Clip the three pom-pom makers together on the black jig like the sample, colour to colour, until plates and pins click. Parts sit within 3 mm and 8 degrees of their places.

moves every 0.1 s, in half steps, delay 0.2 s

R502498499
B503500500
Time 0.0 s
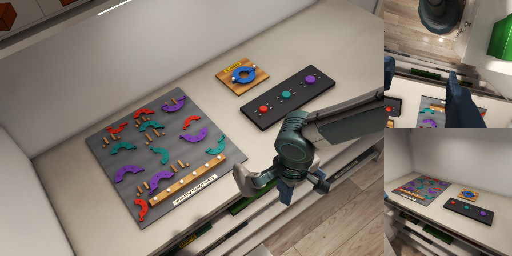C552 R534708354500600501415500447090e597580321

B511500502
B521499504
B532499506
B542498507
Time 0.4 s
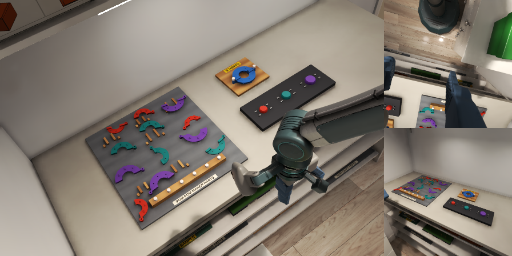C552 R532708355500600501415500447090e596581323

B551498508
B558498509
B563498510
B567498511
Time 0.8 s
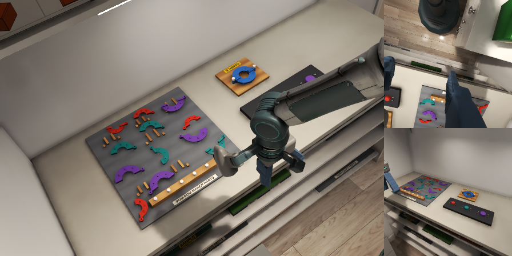C552 R522709369500600501416500445090e587581336

R504496499 B569498512
B569498512
B567498511
B563499510
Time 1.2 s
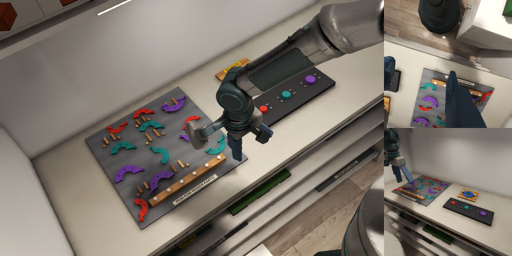C552 R505709390500600501418500442090e572581358

B557499510
B550498509
B542498507
B533499505
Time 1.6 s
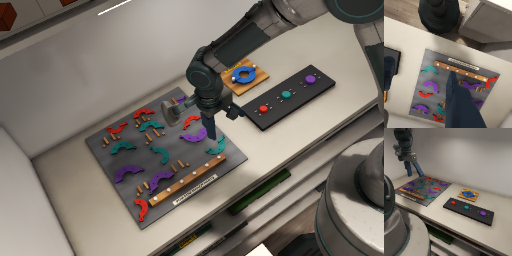C552 R489709408500600500420501440090e557580379

B522499503
B511500502
hold
hold
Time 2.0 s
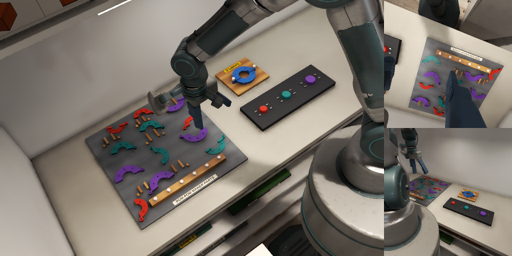C552 R481709416500600500421501439090e549580390

hold
hold
hold
hold
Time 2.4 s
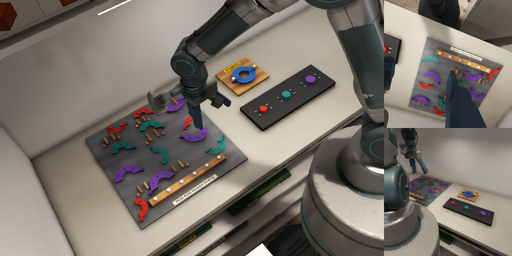C552 R481708416500600501421500439090e548580390

hold
R502498499
R502506501e498512501
R502520501e498526501
R504536499e498540501
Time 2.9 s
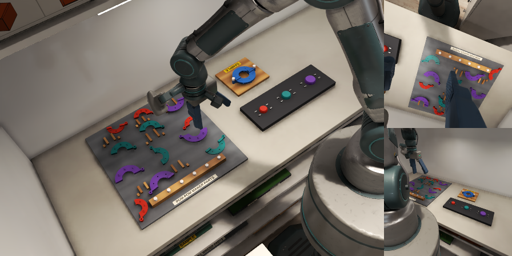C552 R481709416500600501421500439090e548580390

R504546499e495546503
R504552499e493548504
R502546501e493546502
R502540499e498544501
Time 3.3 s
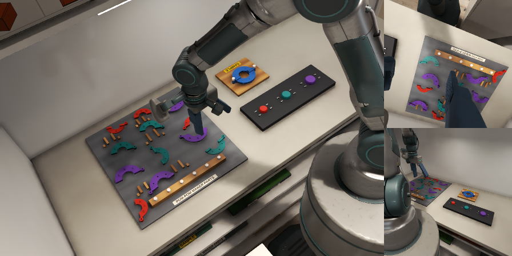C552 R481717416500600501421501439090e547587391

R502540499e498544501
R504540499e498544501
R502540501e498544501
R502538501e499544502
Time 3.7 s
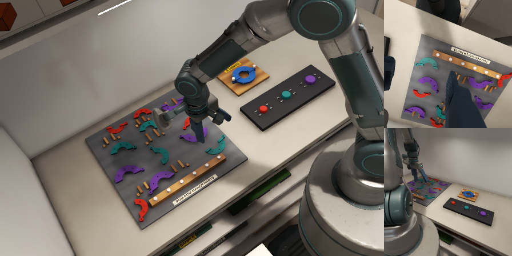C552 R481727416500600501421500439090e547597391

R502540499e498544501
R504538499e499542502
R504536499e500542500
R502526501e504540499
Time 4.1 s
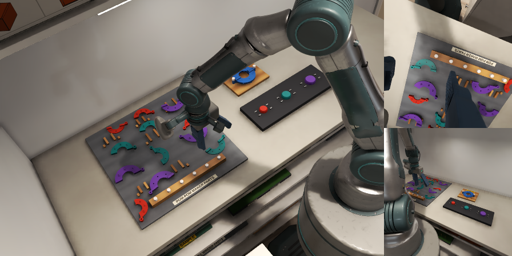C552 R481736416500600501421500439090e547606391

R502514501e504526499
hold
hold
R502498499
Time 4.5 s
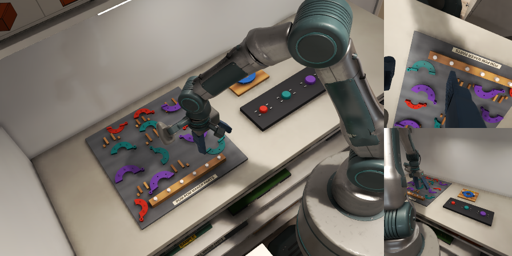C552 R481741416500600501421500439090e548613390

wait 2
R502494499
R502486499
R502480499500498500500
R501480498500496500500
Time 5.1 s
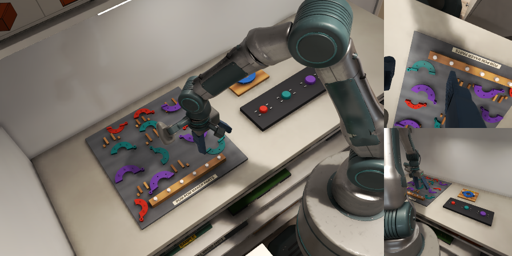C552 R481741416500600501421501439090e548613390

R495486494499484502500
R486492490499468502500
R478496483498446501500
R469498476497428503500
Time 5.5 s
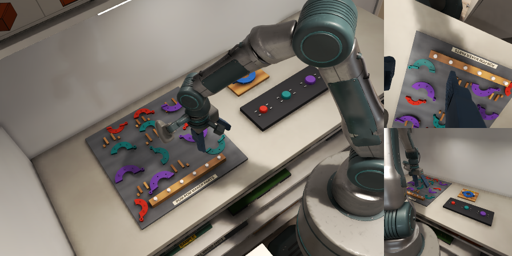C552 R481737416500600501424500435090e549612390

R464498473495414503500
R461498470495408503500
R461498470493406502500
R461498470493406502497
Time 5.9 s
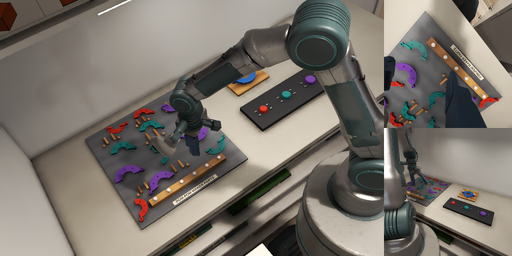C552 R474737411499600498464498407090e546614389

R461498470494406500500
R461498470496404499500
R461496470496404499494
R463496470496406499487
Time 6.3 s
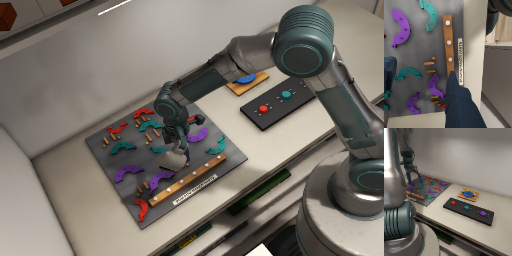C552 R465737405502600494531494405087e539617388

R462498472497406497500
R462498472497404497493
R460498472497404497500
R462496472499406498496
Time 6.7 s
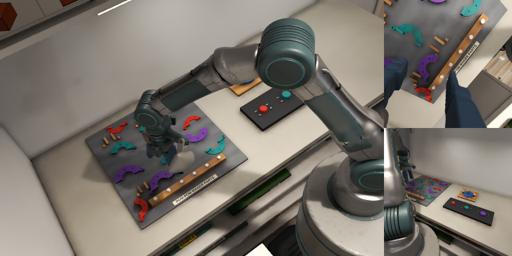C552 R457737399508600495585491447074e531623386

R462498472501406496500
R460498472501404496500
R460500474501404496500
R460502474502406499500
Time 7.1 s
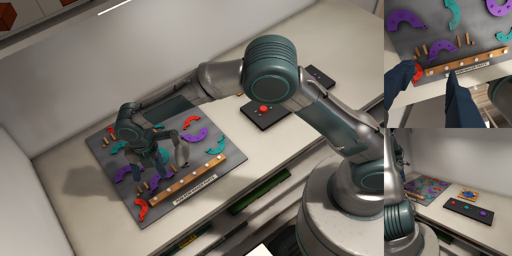C552 R448737393513599501598487514063e523628382

R460512474502406499500
R460524474504406499500
R461538476504414499500
R467546478504426501500
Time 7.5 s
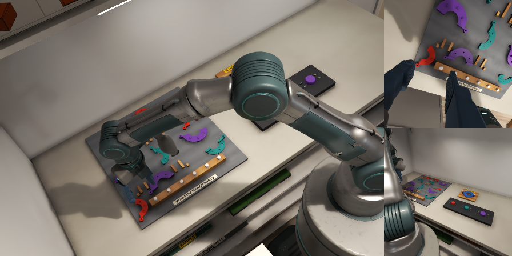C552 R439738387511599512566484573063e518634376

R477548485502444501500
R488548490501464502500
R495538494501482502500
R499528498
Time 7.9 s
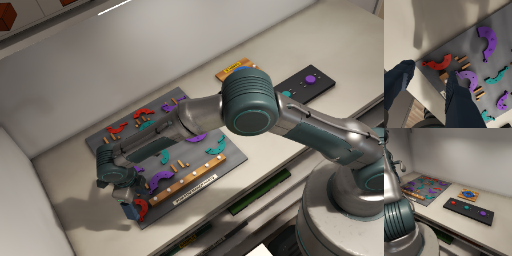C552 R432748383504598518518481597063e513639372

R500514500
hold
hold
R504496499
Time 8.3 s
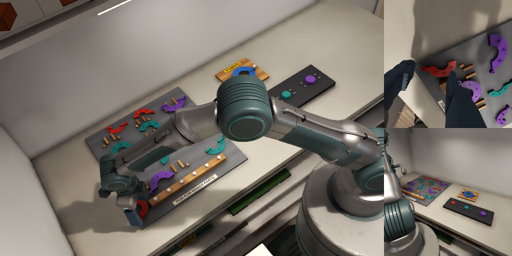C552 R430755382502598519510481598063e511642371

hold
R502506501
R500520506500502500500
R500526506
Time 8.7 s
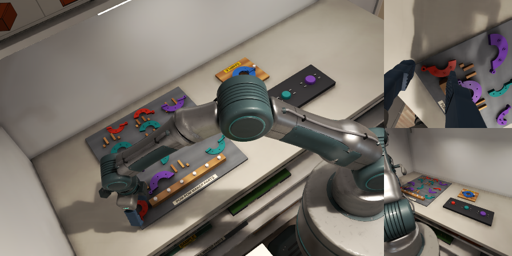C552 R430755382502598519510481598063e511642371

R501522504
R504512499
R504508499
R503508497
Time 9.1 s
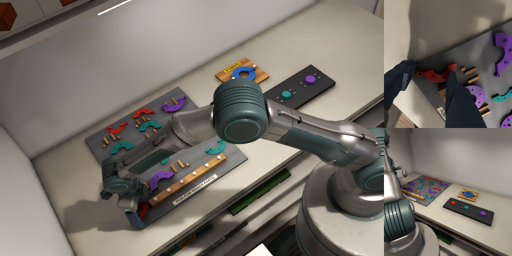C552 R430760383502598519511481597063e509645372

R503510497500500500490
R503512497
hold
hold
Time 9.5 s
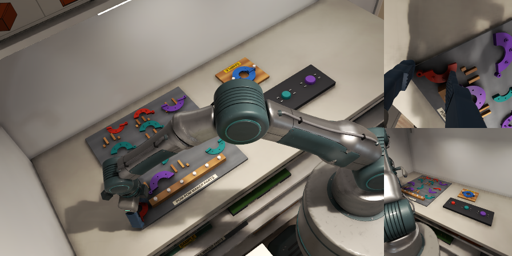C552 R430761383502598520512480597063e508645372

hold
hold
R504506499504500499507
R504504499
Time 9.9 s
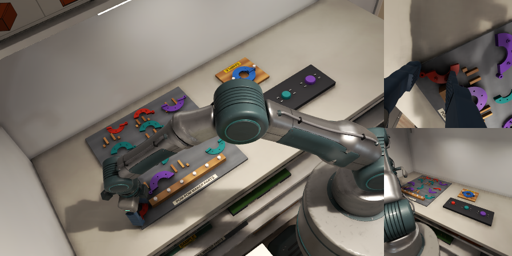C552 R430761382502598518511482598053e508645372

R504496499
R504486499502500501508
R504474499
R504466501
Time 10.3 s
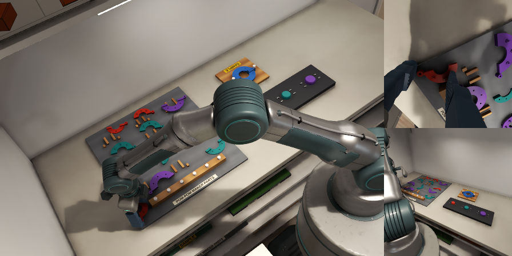C552 R430760382502598519511481598061e508645372

R504474501
hold
hold
hold
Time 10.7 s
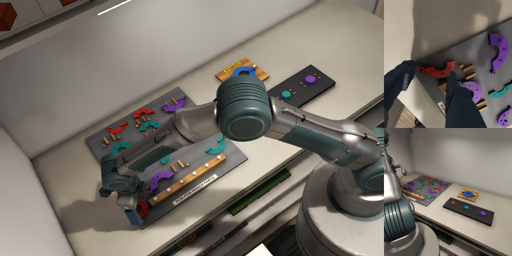C552 R430756382502598519511481598061e510642372

hold
R502496499
R504494499
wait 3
R502490499
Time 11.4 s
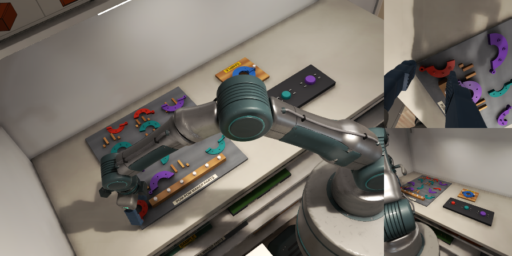C552 R430755382502598519511481597061e511642372

R502482499
R502480499
R504484501500504500500
R504490499500518500500
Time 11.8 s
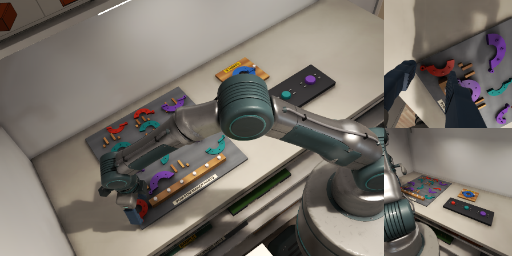C552 R430754382502598519511481597061e511641372

R503494497500534500500
R505498491501556498500
R505498489501574498500
R505498489501586498500
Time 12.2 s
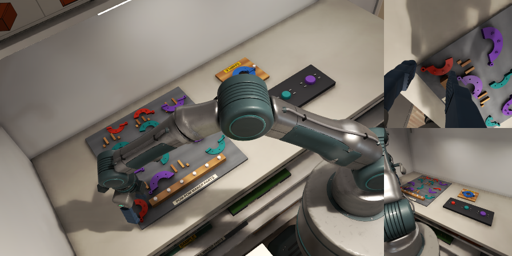C552 R431752382505598518528481594061e511642372

R505496489500590500500
R506498487501590498500
R506498487501590498500
R506498487501590498500
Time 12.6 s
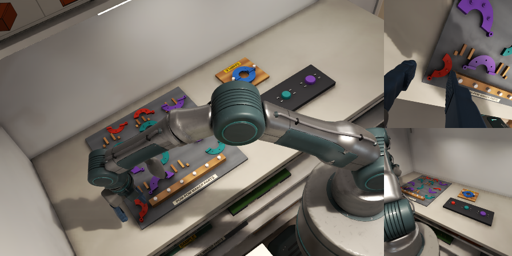C552 R431752380516598512578480560061e507647372

R504496487500592500503
R504496487500592500500
R502496486498590499500
R501496488498588499500
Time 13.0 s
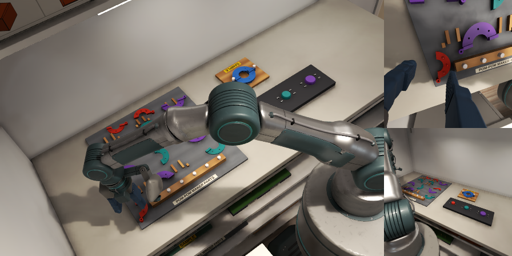C552 R432752377520598500598480499061e505650375

R501496488500586500500
R503496490500574500500
R501496490498558499500
R502500494498536499500
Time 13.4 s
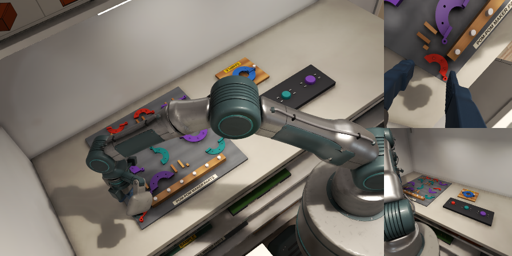C552 R432752374517598488578480441064e506648377

R501504498500516500500
R504506501
R504506499
hold
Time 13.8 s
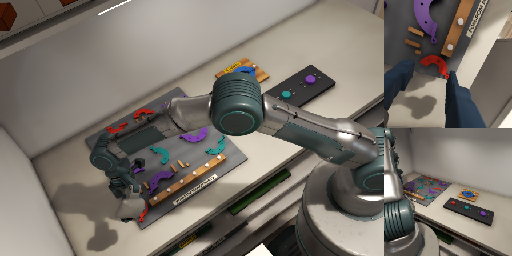C552 R431753373514598484563479425064e507647378

hold
hold
R502506501
R502514501
R502518501
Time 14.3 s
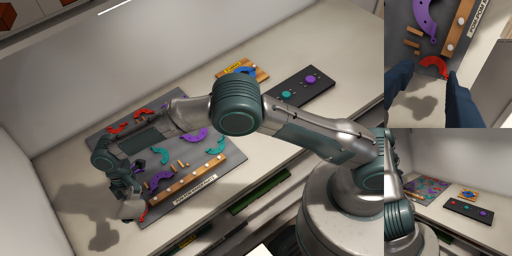C552 R432754373514598484563479425064e507647378

R504518501
R504518501
R502516501
R502510501
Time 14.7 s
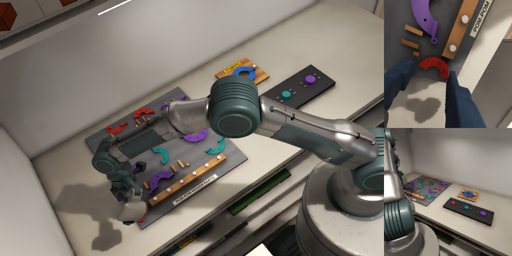C552 R431758373514598484563479425064e506649379

R502506501
R502506501
R502504501
R502502501
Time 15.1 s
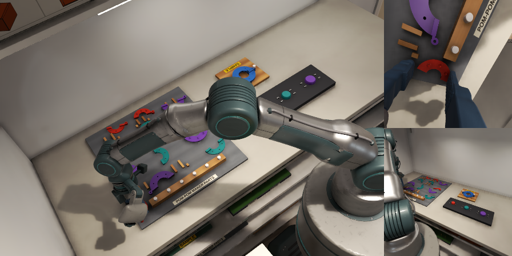C552 R431761374514598484563479425064e505650379

hold
R502502501498500499490
hold
hold
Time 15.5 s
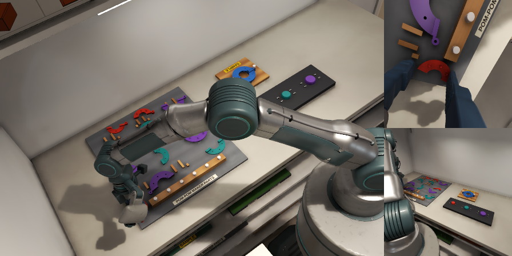C552 R431762374513598484563480425064e505651379

hold
hold
R505502497498500499496
hold
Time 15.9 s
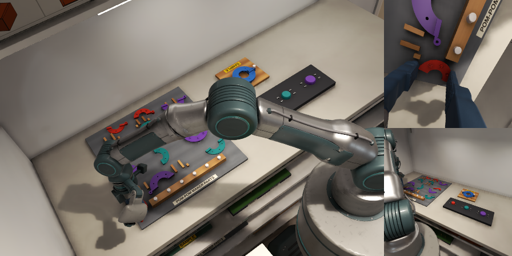C552 R431762374513598484563480425057e505651379

hold
R505492497
R505480497
R505466504500498500500
